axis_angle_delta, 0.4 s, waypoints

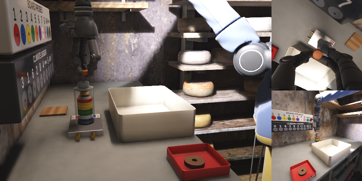R 538 -698 1085, 0 1 -100, -30 -95 -1, 21, tips 0 -22 176, 15 21 178, -15 21 178. Base. Camera 1162 -108 1222, -82 -52 -24, -53 85 -1

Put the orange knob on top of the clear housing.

position: -1.1 -2.9 -0.8; rotation: -0.08 0.02 1.00 8.5; gripper: 0.6; thumb: 0.0 1.1 -0.4; index: 0.0 -0.9 -0.3; middle: 0.0 -0.9 -0.3
base: 0.0 0.0 0.0
